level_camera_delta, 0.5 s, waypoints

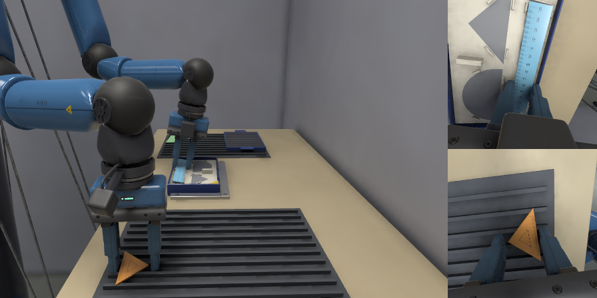R -126 298 434, 0 100 -1, -99 -1 -12, 47. L -103 283 828, -19 98 -1, -98 -19 -4, 23. Base. Camera 317, 0 29 96, 100 -1 0

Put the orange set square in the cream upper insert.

R499500499501500500460 L499500500500500498515 B500499500
